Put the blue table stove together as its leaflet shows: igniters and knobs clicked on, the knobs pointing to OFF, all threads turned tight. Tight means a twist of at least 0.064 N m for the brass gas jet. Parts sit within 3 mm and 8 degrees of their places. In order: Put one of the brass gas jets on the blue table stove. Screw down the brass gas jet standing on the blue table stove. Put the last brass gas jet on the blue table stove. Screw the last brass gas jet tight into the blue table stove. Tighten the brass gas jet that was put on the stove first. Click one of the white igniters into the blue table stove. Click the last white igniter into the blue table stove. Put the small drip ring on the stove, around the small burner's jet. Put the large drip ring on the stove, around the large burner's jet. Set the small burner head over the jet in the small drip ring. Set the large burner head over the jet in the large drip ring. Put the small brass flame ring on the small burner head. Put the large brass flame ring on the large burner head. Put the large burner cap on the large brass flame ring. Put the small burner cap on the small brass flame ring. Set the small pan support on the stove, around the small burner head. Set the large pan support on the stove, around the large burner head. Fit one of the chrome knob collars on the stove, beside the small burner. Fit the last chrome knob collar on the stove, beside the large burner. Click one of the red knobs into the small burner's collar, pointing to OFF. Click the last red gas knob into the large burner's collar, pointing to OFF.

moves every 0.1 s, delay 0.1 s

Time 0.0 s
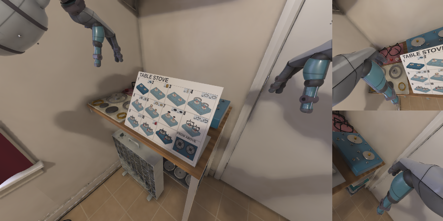C531 R596536331500600500522500598119t521486652i530630654m506630655e661536231 L437516379500600500477500403119t521514652i530370654m506370654e356528301 E513531

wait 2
R500501500 L500501500
Re500499499 Le498499499
hold
Re501494495 Le498495497
Re501492494 Le496493496
Re500491495 L500500500e496491495
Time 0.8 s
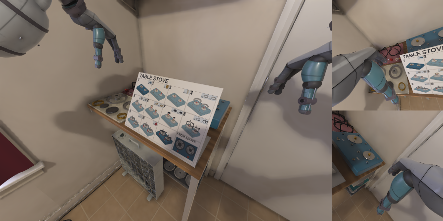C531 R596538332500600500522500598119t521486652i530630654m506630655e661536230 L437518380500600500477500403119t521514652i530370654m506370654e355529300 E513531

Re501493494 Le496492495
Re501493494 Le496492495
Re501491493 Le496491494
R500501500e500490494 Le495490494
Re501488492 Le495489493
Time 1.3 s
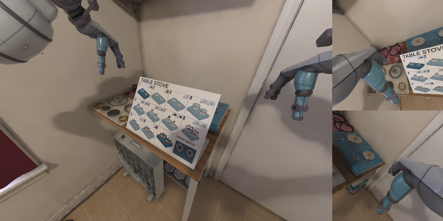C531 R597545334500600500522500598119t521486652i530630654m506630655e661539229 L438525382500600500477500403119t521514652i530370654m506370654e353531299 E513531

Re501489492 L500502500e495489494
Re501487492 Le496488493
Re500487493 Le496488493
Re500486492 Le495487493
Re500484491 Le495484492
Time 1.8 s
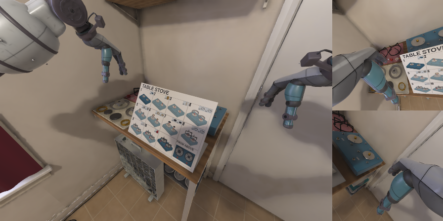C531 R597555336500600500522500598119t521486652i530630654m506630655e662542228 L438535384500600500477500403119t521514652i530370654m506370654e352535298 E513531

Re500483492 L500501500e495483491
Re500483492 Le495483492
R500502500e500484492 Le495484492
Re500484492 Le495484492
Re500484493 L500501500e496484492
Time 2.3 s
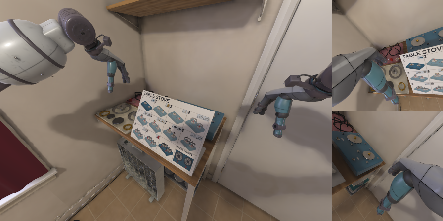C531 R598566339500600500522500598119t521486652i530630654m506630655e663546227 L439546387500600500477500403119t521514652i530370654m506370654e350539297 E513531

Re500485494 Le497485493
Re499487494 L500501500e497487494
Re499484494 Le497484493
Re499482493 Le497482493
Re499482493 Le497482493
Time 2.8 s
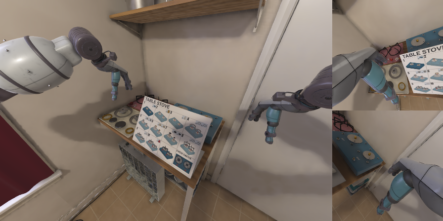C531 R598578342500600500522500598119t521486652i530630654m506630655e663549227 L440558390500600500477500403119t521514652i530370654m506370654e349541297 E513531

Re499483494 Le498483492
Re498482494 Le498481493
Re498482494 Le498480493
Re498482494 Le499481493
Re497482494 Le499482493
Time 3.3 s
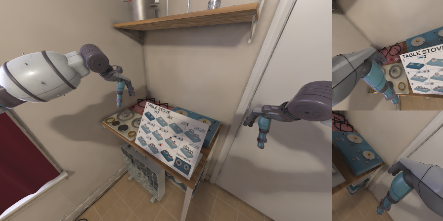C531 R599591347500600500522500598119t521486652i530630654m506630655e664552229 L441571395500600500477500403119t521514652i530370654m506370654e349544298 E513531

Re496480494 Le500480493
Re496479494 Le500477492
R500500499e495479494 Le500478492
R500500499e495481494 L500500500e501479493
Re495484495 Le502483494
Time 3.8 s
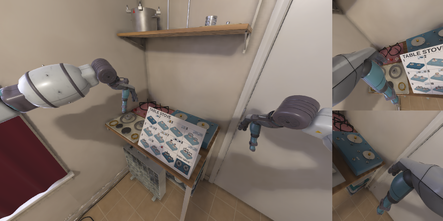C531 R601605355500600500522500598119t521486652i530630654m506630655e664556235 L443584403500600500477499403119t521514652i530370654m506370654e351548303 E513531

Re496487496 L500500500e502486495
R501500500e496489496 L500499500e501489495
Re497490497 Le501490496
R500497500e497492497 Le501492496
Re497494498 L500498499
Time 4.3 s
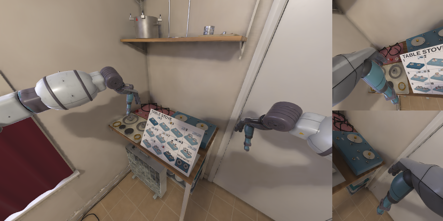C531 R603612362500600500522500598119t521486652i530630654m506630655e664558240 L444592410500600500477500403119t521514652i530370654m506370654e354550308 E513531

R500496500
R500497500
hold
R500498501
hold
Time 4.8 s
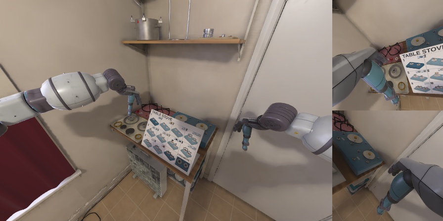C531 R603614365500600500522500598119t521486652i530630654m506630655e663559242 L445594413500600499477499403119t521514652i530370654m506370654e355550309 E513531

hold
hold
hold
L500499500m500501500
Li498500500m500518500
Li495500500m500549485
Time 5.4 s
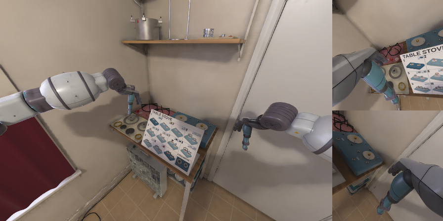C531 R604614365500600500522500598119t521486652i530630654m506630655e663559242 L445594413500600500477500403119t522514652i529370654m506375655e355550309 E513531

Li493500499m502566457
Li494500499m503551443
Lm503523458
Lm501506481
Lm500501494
